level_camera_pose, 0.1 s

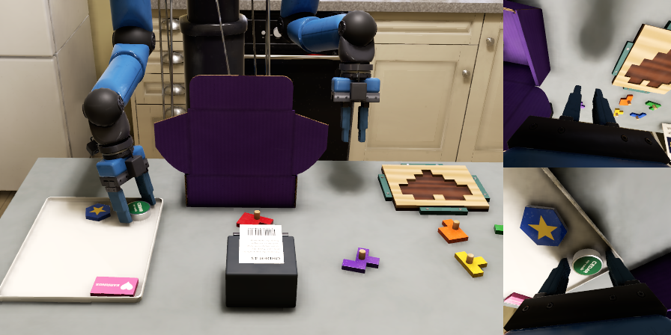R -230 718 1091, 24 96 -14, 50 0 86, 67. L 223 596 1192, 0 94 -34, 100 0 0, 24. Base. Camera 737, 1 49 87, 100 -1 0
R442679523524596486550500586067 L556649548500594466600500500024 B500500500

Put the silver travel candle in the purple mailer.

R442679523524596486550500586049
